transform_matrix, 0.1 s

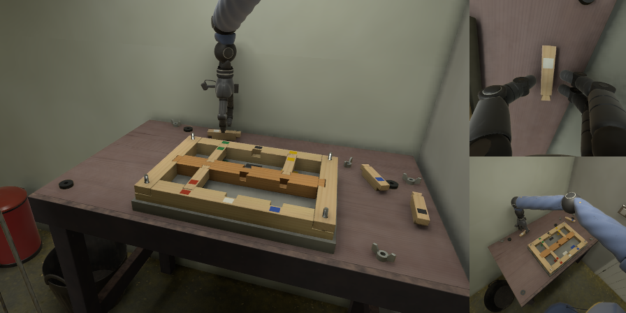R 963 -236 62, -1 0 -100, 99 16 -1, 43, tips 0 -33 177, 15 32 178, -15 32 178. Base. Camera -142 -558 499, 87 22 -45, 26 -97 3
matrix: -0.158 0.987 -0.006 0.963 0.988 0.158 0.000 -0.236 0.001 -0.006 -1.000 0.062; gripper: 0.043; thumb: 0.000 -0.033 0.177; index: 0.015 0.032 0.178; middle: -0.015 0.032 0.178
base: 0.000 0.000 0.000

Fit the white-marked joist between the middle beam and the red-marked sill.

matrix: -0.158 0.987 -0.005 0.963 0.987 0.158 0.001 -0.236 0.001 -0.005 -1.000 0.045; gripper: 0.042
